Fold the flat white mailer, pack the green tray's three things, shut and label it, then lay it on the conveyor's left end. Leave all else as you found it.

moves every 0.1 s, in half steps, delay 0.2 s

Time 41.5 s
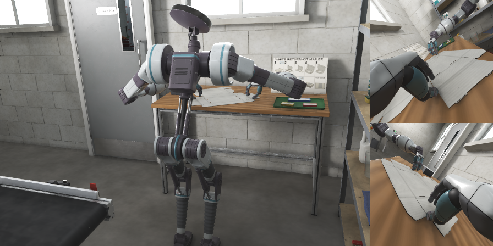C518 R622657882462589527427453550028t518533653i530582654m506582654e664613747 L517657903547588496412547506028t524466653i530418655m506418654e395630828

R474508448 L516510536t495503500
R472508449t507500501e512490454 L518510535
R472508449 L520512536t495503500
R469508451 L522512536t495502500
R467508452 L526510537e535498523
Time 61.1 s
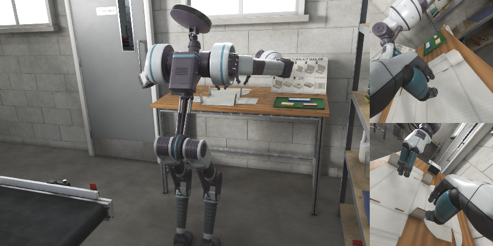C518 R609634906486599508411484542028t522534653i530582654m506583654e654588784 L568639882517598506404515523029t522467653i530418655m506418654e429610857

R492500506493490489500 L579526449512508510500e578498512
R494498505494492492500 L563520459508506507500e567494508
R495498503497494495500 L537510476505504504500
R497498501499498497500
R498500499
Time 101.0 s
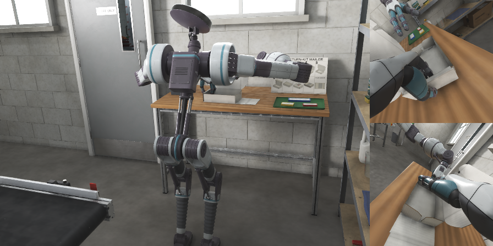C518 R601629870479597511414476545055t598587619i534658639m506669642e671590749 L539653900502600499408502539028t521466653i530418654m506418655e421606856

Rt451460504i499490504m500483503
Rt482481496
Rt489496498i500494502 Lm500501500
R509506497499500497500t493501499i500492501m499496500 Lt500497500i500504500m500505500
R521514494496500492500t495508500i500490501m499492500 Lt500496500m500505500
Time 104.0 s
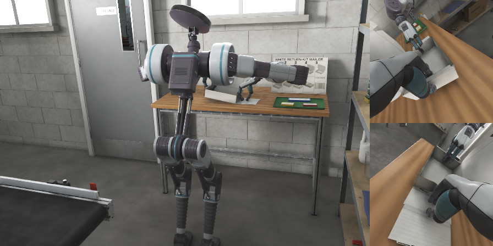C518 R610659869497600502413496548019t522542651i530581654m506582654e669595752 L542641900487599506410485541007t522456652i530429653m506429654e428598860

Rt498483503 L558418476516500536500
L565424472516500536500e609422520
Rt499485502 L570430470516500536500e616420511
Rt499484501 L575438467515500534500e623428503
Rt498484501 L577446468515500532500
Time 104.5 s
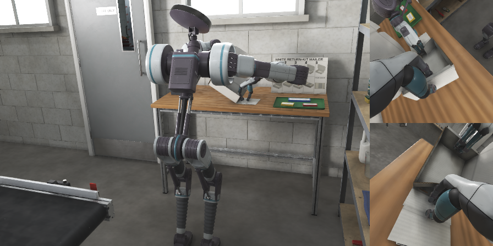C518 R610659869497600502413496548024t522538653i530582655m506582654e669594753 L557617893452585522422447535007t522456652i530429654m506429654e458573869

Rt498483501
Rt498483502 L499504502499500497500
Rt499492502i500499500 L455534524490500480500
Rt500503500i500495499m500499500 L430552535486500471500
Rt501511498i500491498m500497499 L426566536484498466500e379568498
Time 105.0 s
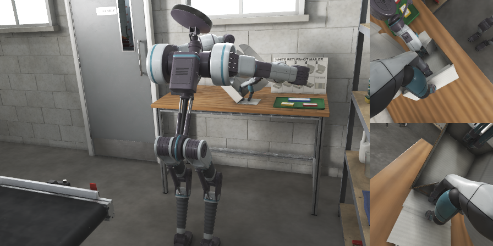C518 R610659869497600502413496549028t521534652i530583655m506583654e669595752 L565611890443578526429438532007t522456652i530429654m506428655e472567868

Rt501515497i500490497m500496499 L433570533482498463500e380568490
R503510497t501511498i500492498 L440574531484500464500e388570482
R500498500t501504499i500499500m500499500 L443582528484500466500e401574475
R500472500t501499500i500504501m500502500 L448590526482498465500e411578468
R504438499t500496501i500505501m500503501 L455592522482498463500e423578463
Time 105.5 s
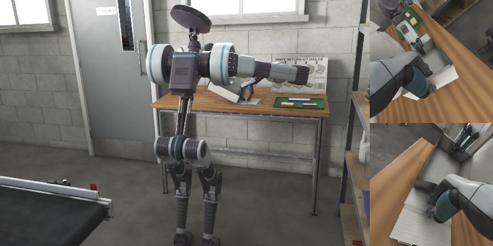C518 R611659868497600502413497549013t521542651i530572652m506579653e669594752 L548630897471595513413468539007t522456652i530429654m506428655e443584867

R513426493501500503500t499493502i500507501 L466586515485500466500e440572464
R519432491504500508500t499493502i500506501m500502501 L474578511488500471500e456562467
R529456488509500518500 L486556506493500481500
R540478485514500528500i500502501 L494526505496500492500
R545494483517500533500 L500508500
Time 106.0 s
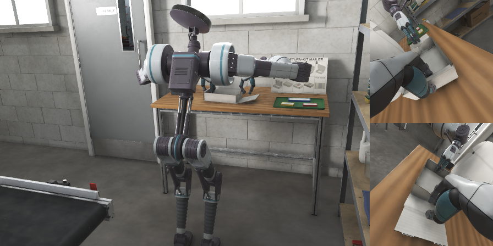C518 R613644867493600505413492548025t521535653i530581654m506582654e671589749 L539653901501600499409501541007t522456652i530429654m506428654e424604857

R549496484518500535500
R547498485518500535500
R547500485518500535500e500530458
R547516485519502533500
R548534486519506533500
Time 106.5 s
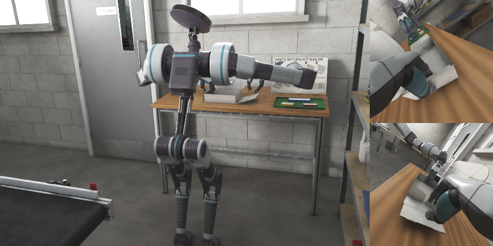C518 R624640864464591520420458544028t521534653i530582655m506582654e673596735 L539654901503600499409504541007t522456652i530429654m506429654e423606856

R545542489518508531500
R538540493513506525500e481560481
R522528496508504515500e482548490
R509516499
hold
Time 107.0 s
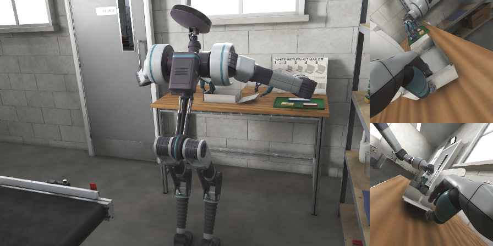C518 R635647861443574535437433539028t521534653i530582655m506582654e670609727 L539654901503600499409504541007t522456652i530429654m506429654e423606856

R497504501500500500500
Lm501511495
hold
hold
R500500500
R499498496
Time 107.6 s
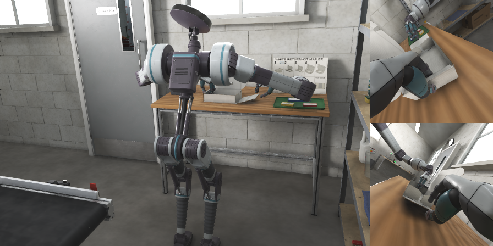C518 R635648861443573536438432539028t521534653i530582655m506582654e669611726 L539654901503600499409504541007t522456652i530429654m506429654e423606856

R498498493
R497498495
hold
hold
hold
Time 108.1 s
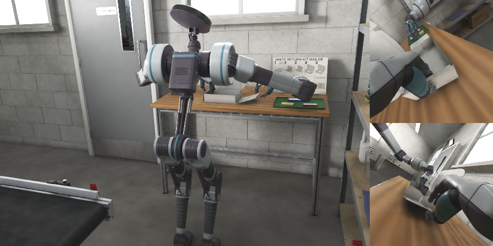C518 R634647860443573536438432539028t521534653i530582655m506582654e670611725 L539654901503600499409504541007t522456652i530429654m506429654e423606856

R498518508500496500500
R491534514500494500500e480540529
R481528519e477548526
R473506519e483536516
R467476517500502500500
R464456516498504499500
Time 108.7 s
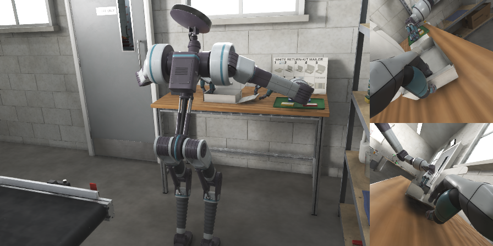C518 R632652862441573535437432537028t521534653i530582655m506582654e666617729 L539654901503600499409504541007t522456652i530429654m506429654e423606856

R460440519497504495500
R453432523496502492500
R445432527495500490500e512464523
R439440529493500489500t501501500e511462531
R432450531492500487500e506464540
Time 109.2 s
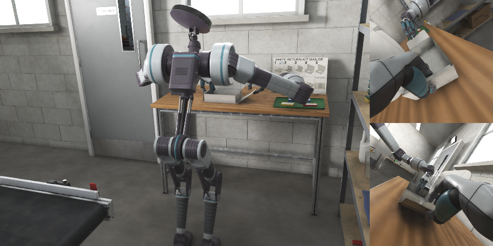C518 R622640867445576534436435540028t521533653i530582655m506582654e667616731 L539654901503600499409503541007t522456652i530429654m506429654e423606856

R424462535490500484500e502468549
R424476535492500485500e496476553
R429492534493500489500t501502499e493488550
R439504529e489500541
R449514524501500503500t501502499e488514526
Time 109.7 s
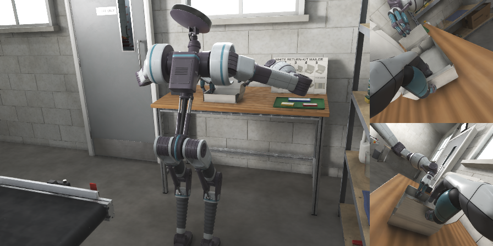C518 R603628875455585527427448545029t521533654i530582655m506582654e668606743 L539654901503600499409504541007t522456652i530429654m506429654e423606856

R459526518507500511500
R464540514512500516500
R476550509513498519500
R492552504512496521500t501500501
R526522489514496523500 Lt501477491
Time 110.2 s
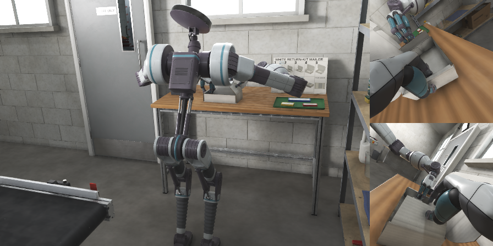C518 R590632881452582529430443543027t521535652i530582655m506582654e664612750 L539654901503600499409503541007t522456652i530429654m506429654e423606856

R558490474514498523500t500497501e494534458
R583474463510498520500t500495501e506510454
R593476458508496515500t499495501e511500457
R596486455505492510500t499496501
R597500453503488505500t499499500e501508475
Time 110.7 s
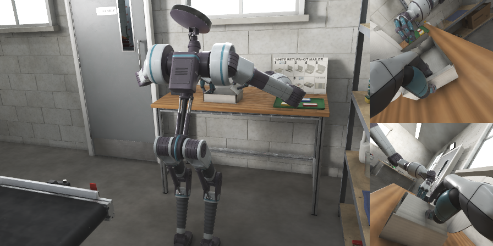C518 R598634877436568536441427534026t522536653i530582655m506582654e660624742 L539654901503600499409504541007t522456652i530429654m506429654e423606856

R593516456e498510480
R585534462498494499500t500501500e502504482
R563546472t500501500e500504487
R539552483e496510492
R519534493500500500500e497506497
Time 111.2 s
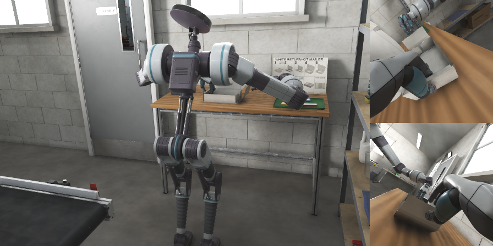C518 R622635865431564534442423528029t521533653i530582655m506582654e662625734 L539654901503600499409504541007t522456652i530429654m506429654e423606856

R507512498
hold
hold
hold
hold
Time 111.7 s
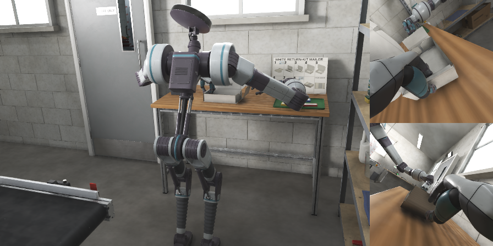C518 R628642863431564533442423528028t521534653i530582655m506582654e661626733 L539654901503600499409504541007t522456652i530429654m506429654e423606856

R501502503
hold
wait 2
R473504513
R444506526
R422502536e487514523
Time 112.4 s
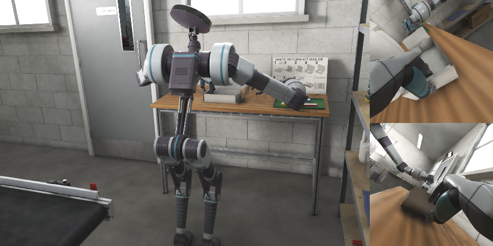C518 R628642863431564533442423528028t521534653i530582655m506582654e661626733 L539654901503600499409503541007t522456652i530429654m506429654e423606856

R414496540499500497500e489508528
R415496538495500490500e492500531
R422500534493500483500e499490531
R444500526489502476500e510472528
R463508518486502471500e515460526
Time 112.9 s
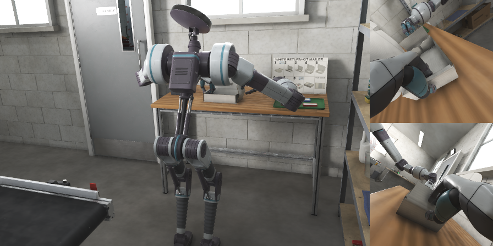C518 R608642871433567532440426529028t521534653i530582655m506582654e658629740 L539654901503600499409503541007t522456652i530429654m506429654e423606856

R478508510485500468500e518452524
R483512507485500468500e517452526
R487512507485500468500i500502500
R490512505483500467500
R492512504484500466500
